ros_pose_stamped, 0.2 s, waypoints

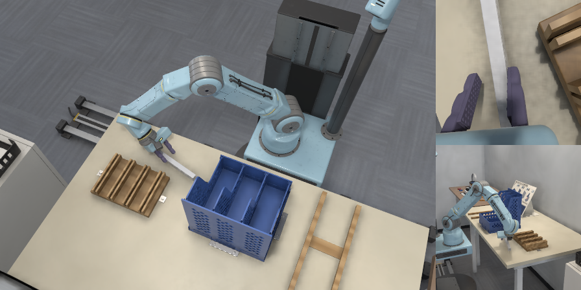R 375 -343 30, 16 65 -74, 97 -24 1, 34. Base. Camera 912 112 1252, -47 -21 -86, -40 92 -1
pose: {position: {x: 0.3752, y: -0.3434, z: 0.0303}, orientation: {x: -0.734, y: -0.577, z: -0.284, w: 0.220}}
gripper: {position: 0.0340}
base: {forward: 0.0000, left: 0.0000, turn_left: 0.000}

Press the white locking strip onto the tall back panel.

pose: {position: {x: 0.3741, y: -0.3431, z: 0.0156}, orientation: {x: -0.735, y: -0.575, z: -0.282, w: 0.223}}
base: {forward: 0.0000, left: -0.0005, turn_left: 0.000}
